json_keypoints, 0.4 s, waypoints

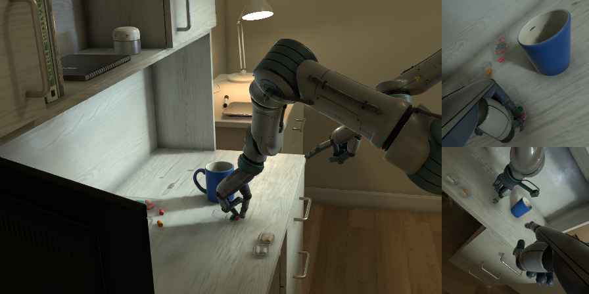R 514 16 869, 10 -12 -99, 73 69 0, 0, tips 25 79 94, 27 140 92, 5 29 74, -8 26 69, -19 28 65. L 595 287 769, -10 -16 -98, -54 -82 18, 0, tips 15 -37 122, 17 -52 120, 7 -33 75, -8 -29 68, -17 -31 60. Camera -447 855 1390, 84 -42 -35, -46 -89 -3
{"right": {"points": [501.2, 30.6, 987.5, 506.5, 9.6, 869.1, 521.0, 23.3, 869.0], "thumb": [25.2, 78.6, 94.2], "index": [26.6, 139.9, 92.0], "middle": [5.3, 28.5, 74.3], "ring": [-7.9, 25.8, 68.5], "little": [-18.9, 28.4, 64.7]}, "left": {"points": [606.8, 305.5, 886.7, 589.8, 278.4, 770.7, 600.7, 294.8, 767.0], "thumb": [14.9, -37.4, 122.1], "index": [17.5, -51.7, 119.5], "middle": [6.9, -32.9, 74.8], "ring": [-7.9, -29.0, 68.2], "little": [-17.3, -30.9, 60.4]}}

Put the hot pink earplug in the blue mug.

{"right": {"points": [501.3, 30.9, 987.4, 506.5, 9.9, 869.0, 521.1, 23.6, 868.9], "thumb": [25.7, 78.5, 94.3], "index": [26.6, 140.0, 91.9], "middle": [5.4, 28.7, 74.9], "ring": [-8.2, 25.9, 68.9], "little": [-18.0, 28.6, 64.7]}, "left": {"points": [621.6, 327.1, 880.1, 590.8, 280.1, 773.7, 601.4, 295.7, 765.6], "thumb": [15.9, -46.1, 118.6], "index": [18.6, -45.3, 117.1], "middle": [6.9, -32.9, 74.6], "ring": [-8.1, -28.9, 67.2], "little": [-16.8, -31.1, 61.0]}}
